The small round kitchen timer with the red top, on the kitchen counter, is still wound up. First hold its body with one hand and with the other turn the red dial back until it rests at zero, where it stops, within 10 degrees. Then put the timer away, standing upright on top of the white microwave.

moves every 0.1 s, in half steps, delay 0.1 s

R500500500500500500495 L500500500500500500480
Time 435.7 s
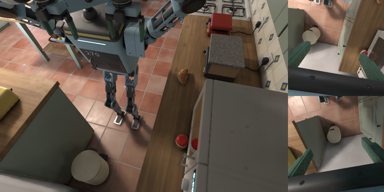C554 R412591391499600500596501473110e348569419 L477592387500600501596500471110e540569417

R500502498 L503504495498494500500
R500506494500498500500 L507510488498484500500
R501514487500494498500 L513518478494470501500
R501520481497490497500 L520528466490452502500
R504522476497484497500 L530540455486436503500
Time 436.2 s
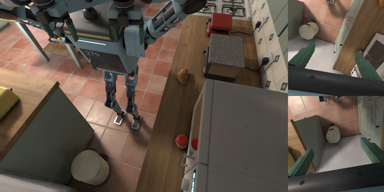C554 R412593389500600500597500476105e347570418 L479595383499600497599500488090e541570418

R510524475495478495500 L534546448483424504500
R516524473492472492500 L538550445481420507500
R520520474492466492500 L538550447479420507500
R523518476490460492500 L539550449480420509500
R526516479487456491500 L539550449478420512500
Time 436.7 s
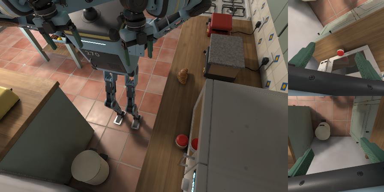C554 R416599382508600495600493502105e346575413 L489609369502598481582509557090e547575422

R528516479485452489500e494520485 L539550451477420514500
R532514478483448490500 L539550451477420514500e509504518
R532512480479446491500 L538550453477422514500
R534514481477444491500 L538548453475424515500
R536514481474442494500 L538550453475424515500
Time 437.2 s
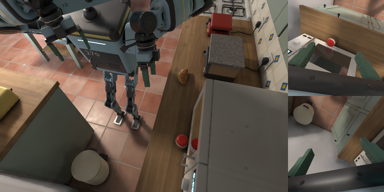C554 R424603376522597486586488550105e346581408 L500623356510593465519533593090e551578426

R538512480470440495500 L538550455473426517500
R538512480468438494500 L537550458471428517500
R536514481466438494500 L535550460471428517500
R536514481460436498500e494528485 L535550460471430517500
R538514480455436501500 L535550460469432518500e477488467
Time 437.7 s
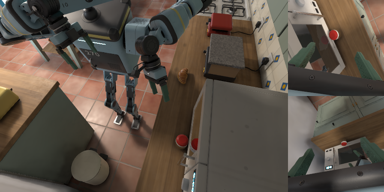C554 R435607371539589476543506590105e346591402 L510637344526586455451552570090e548575424

R541514482451436502500 L536552462469432518500e494508450
R541512484447434503500 L534548463469434518500e502522442
R538524480446436505500 L531556466469436518500e495524439
R538518480440438507500 L528548464467438516500
R537518483436440508500 L525548469469442516500
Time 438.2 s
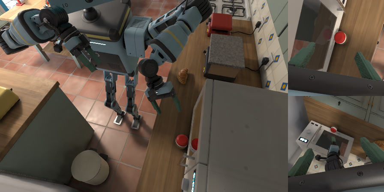C554 R446611366556574464485552584105e345599398 L519652334543577453416553511090e546577411

R535520485435442510500 L526548473471444516500
R535522483433448513500 L524546473470446514500
R533524482429450514500 L520546474472450513500
R531526482425454514500 L517546477475452515500
R529528484426458516500 L516542482474454513500
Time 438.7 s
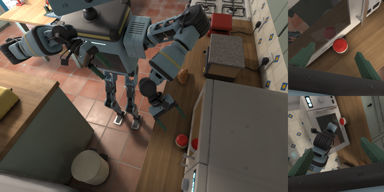C554 R456617362571554455449584519105e344610395 L526665326556572459419537454090e542584396

R527528485424462519500e491522498 L514542482476458512500
R525530484420466520500e491522498 L511542485478462512500
R521532484420468520500 L507540486481464513500
R519534485420474520500 L505536488483466513500
R519534485420478520500 L503534489484468512500
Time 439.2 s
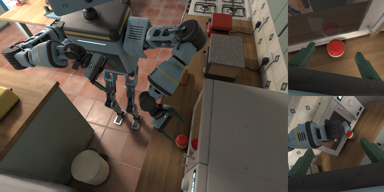C554 R463625358581529449443559443105e342618394 L530676322563571468441516421090e539592385

R517538487420482520500 L502534491486472512500
R514536488426488518500 L500532494488476511500
R512532489436492516500 L497528497490480511500
R508524490450494513500 L497518497494484508500
R503518495467496508500 L498512499497490505500
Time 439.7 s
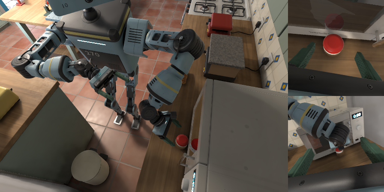C554 R467634355585507447447499415105e343631392 L530684320563574475461502408090e537597379

R501510498483498504500 L498506499497496505500
hold
L500500502500500500500
hold
L500500500
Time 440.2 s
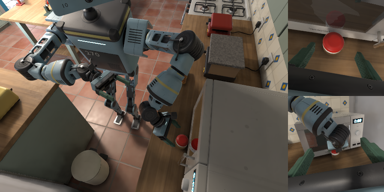C554 R468636354585503448449487415105e343636392 L529685320562575476465500406090e537598379

L504504499
L510512498500502500500
L520526497500504500500
L529536493500506498500
L532540494
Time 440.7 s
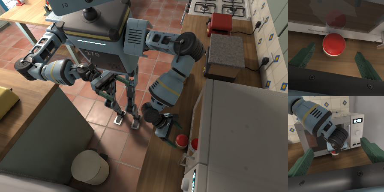C554 R467636354585503448449487415105e343636392 L532689319562575475463500407090e538600379

L530536495500504500500
L521526495
L512516499
L506508500
hold
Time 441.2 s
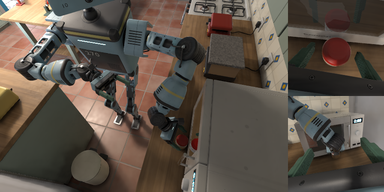C554 R467636354585503448449487415105e343636392 L538696318561574474461500408090e540605378

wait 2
L500502500
L501502498
L503502497
L503502497
L502502500501500498500
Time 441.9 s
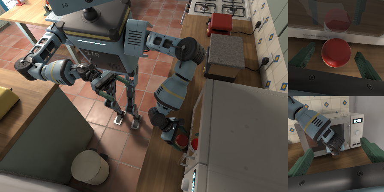C554 R467636354585503448449487415105e343636392 L539697318561574474461500408090e540605378

hold
L500500500500500500500
hold
L500500500500500500465
hold
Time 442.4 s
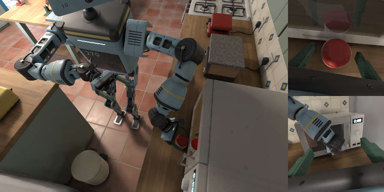C554 R467636354585503448449487415105e343636392 L539697318562574474461501408090e540605378

hold
hold
hold
hold
L500498500500500500493
L495488505500500500504
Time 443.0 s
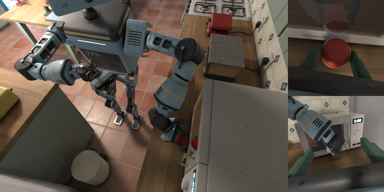C554 R467636354585503448449487415105e343636392 L539697318562574474461501408061e539605378

L491472513
L481450521500502500500
L470428528500506500500e513456534
R500500500498498500500 L461410532499514502500
L455402534501524504500
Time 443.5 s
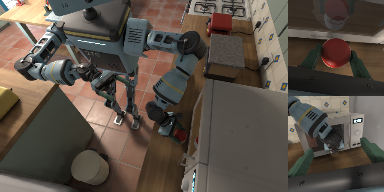C554 R468636354585503448449487415105e343636392 L535687322561574472458500409061e542599383

R502500501 L456406531501534506500
R503500503500498500500 L457412527500542506500
R503500503498496500500 L460422522498544509500
L463430517499546511500e548512577
R502502500500498502500 L464440513497548513500e536502578
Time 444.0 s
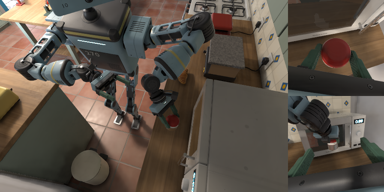C554 R468636354587502450451486414105e343636392 L523663330543577454430496428061e553593403

R503502497500498502500 L466444511495548514500e526490578
R509500494498496500500 L466444513493552514500e518488582
R512498491 L464444513492556516500e521500583
R521500484498498500500 L462446514490560517500e523518577
R533500475499496502500 L458444513486564518500e523532566
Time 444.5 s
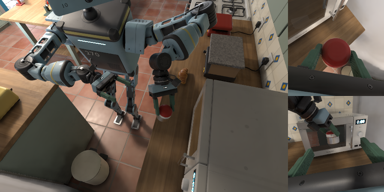C554 R470636353588502452453485413105e345635392 L512647333504578437406481471061e561593425

R548502468 L450446515483566521500
R559500463500498500500 L445450518481564521500
R565500461498498500500 L443456518480556519500
R561502464498498500500 L443466520483548515500
R545502474 L453478518488532511500
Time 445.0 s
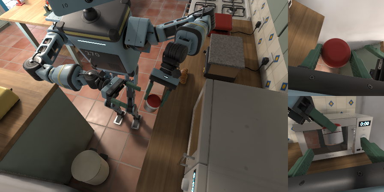C554 R484636345589503455456483412105e359633389 L498633338452563438412464531061e567606436

R529500483 L466486513491518506500
R513500493 L480494509495510503500
hold
R500500500
hold
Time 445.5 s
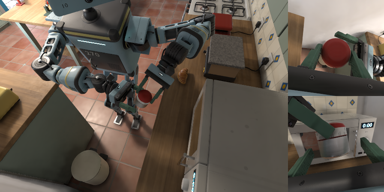C554 R491637341589503455456483412105e368633389 L490630341439555444421462548061e568611434

R500500500500500500460
R508498500500498500460
R518496500500498500460
R516498498500500500460
hold
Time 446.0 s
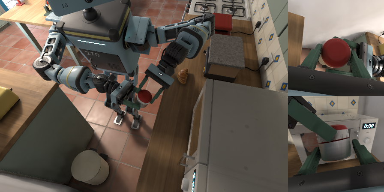C554 R493636341590503456457483411064e370633389 L490630341439555444421462548061e568611434

hold
hold
L500498500502494501500
R502500500 L500498500506488500500
L500498500512476499500
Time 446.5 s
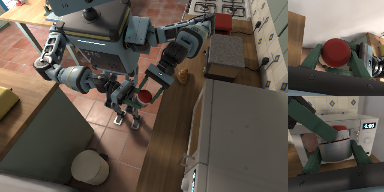C554 R494636340590503456457483411061e370633389 L490630341440556443420461545061e568611434

L498498500516464500500
L498498500522452499500e484448485
L498498500527446500500
L500498500529442499500e464422470
L500500500529438501500
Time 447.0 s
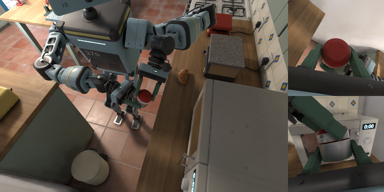C554 R493636340590502456457484411061e370633389 L491631341468569436409459501061e564598432

L498498500531432501500
L496496501535426500500
L495498503537422499500e409416440
L495498503537420499500e430460417
L497500503537418499500e442486407
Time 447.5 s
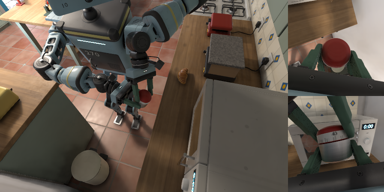C554 R493636340589502455456483412061e370633389 L492631341510588454432473432061e543571420

L497500503537416499500e448502406
L495500505537418499500e456518406
L493498506537418499500e456518422
L496500507535422501500e448506441
L496500507533430500500
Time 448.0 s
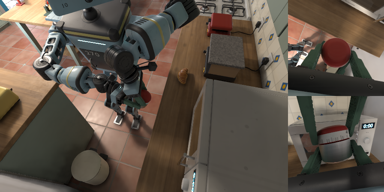C554 R493637340589503455456484412061e370633389 L492631342530595505501505400061e529571396

L493496506529440499500
L493500506525452500500
L493500506519466501500
L495498505513478503500
L495498505509488502500
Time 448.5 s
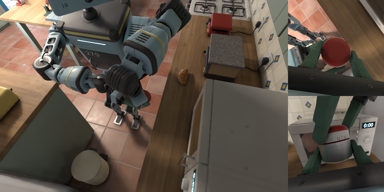C554 R493637340589503455456484411061e370633389 L492631342522591536545523414061e520572387

hold
R506498500
hold
hold
R506498500496500501537 L495500503505498503490
hold
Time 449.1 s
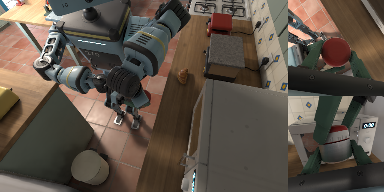C554 R493637340590503456457484411061e370633389 L492631342521590538548524416060e519572387

hold
hold
hold
hold
R496500501 L508496500500502500500
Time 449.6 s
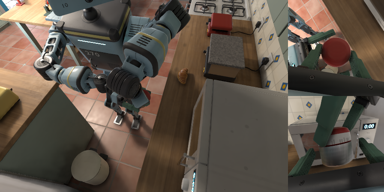C554 R494636340590503456457483412098e371633389 L491631343520590540548527417060e519573386

R493500504 L522494497500504500500e516506504
R480500511 L544488493497506497500e525506508
R464498519 L572482490494512491500e533504518
R447496526 L596474488491520488500
R436500532500500502500 L614470488489528482500
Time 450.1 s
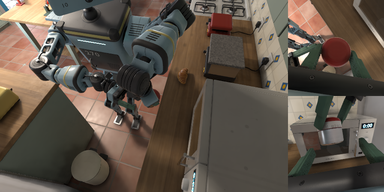C554 R488636343589502455456483412098e365633389 L504628341526590535543522412060e524573388

R436498534 L626466485486534479500
R447498528e443506510 L630466482486540477500e557510548
R464500519e461508508 L630466482487544474500e556512550
R480500511 L631468482489546474500e546502561
R489500505 L630472484492546475500e549510564
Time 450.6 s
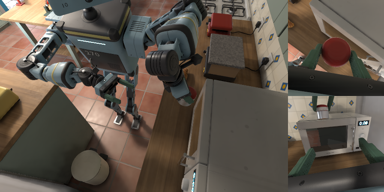C554 R473636350589503455456482412098e349633391 L538620337552585510511505401060e538575401

R494500501 L628478485493546479500e559528562
R498502500 L626492483496542483500
R500500500498500500500 L618504485497536486500
R498500500 L601518485498528490500
R496500501 L576528489499518494500
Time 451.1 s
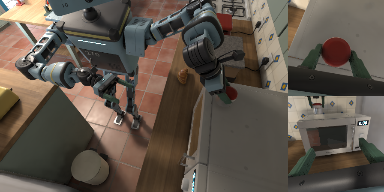C554 R472636350589503455456481412098e347633391 L571619333562576483474500404060e553583416

L548532494500508498500
R498500500 L524528496
L508518498
L500510500
L500508500
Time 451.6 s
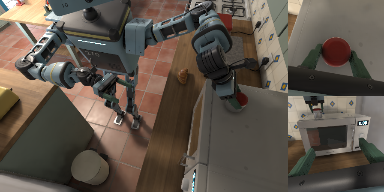C554 R472636351589503455457481412098e347633391 L580625332562575479468500405060e558591419

L500508500
hold
hold
L500508500502502500525
hold
hold
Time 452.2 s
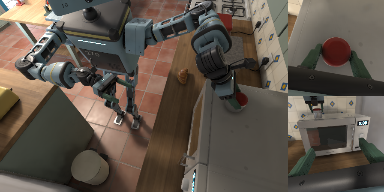C554 R472636351589503455456482412098e346633391 L580626332563575479467501405068e558591419

hold
hold
hold
L494496501
L485486506
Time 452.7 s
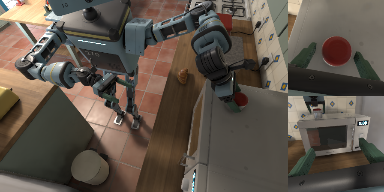C554 R472636351589503455456481412098e346633391 L580626332563575479467500405085e558591419

L464474513
L439462521
L422458526
L413466530
L420478526500502500500
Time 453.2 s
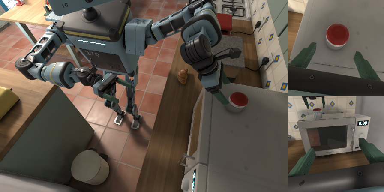C554 R472636351589503455456481412098e347633391 L565618337563575479467501405085e555585421

L443488518
L468496512500500500500
L487500505
hold
hold
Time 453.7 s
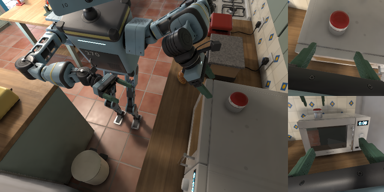C554 R472636351589503455456481412098e347633391 L554615340563574478467501406085e552581422

hold
hold
hold
hold
hold
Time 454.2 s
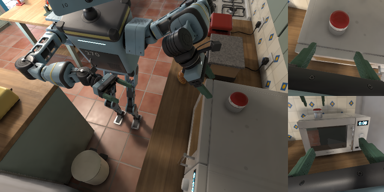C554 R472636351589503455456481412098e346633391 L554615340563574478467501406085e552581422

hold
hold
hold
hold
hold
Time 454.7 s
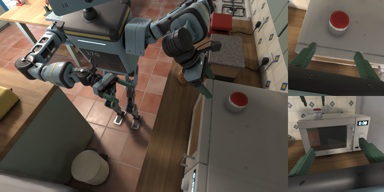C554 R472636351589503455456481412098e346633391 L554615340563574478467501406085e552581422

done
